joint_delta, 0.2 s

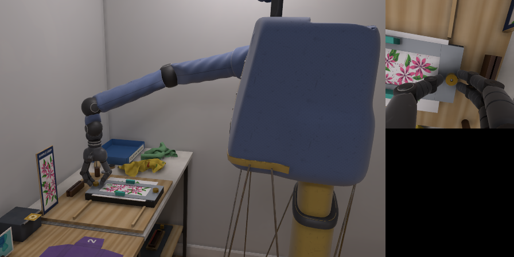R joints 78 24 -99 78 -74 -8 132, 837 -99 78, 0 1 -100, 98 21 0, 28, tips 0 -25 176, 15 25 178, -15 25 178. Torso joints 893. Base. Camera -33 1207 778, 28 -92 -27, -95 -30 2

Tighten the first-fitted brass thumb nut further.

R500500500500500500500508t500496500i500504500m500503500 B500500500
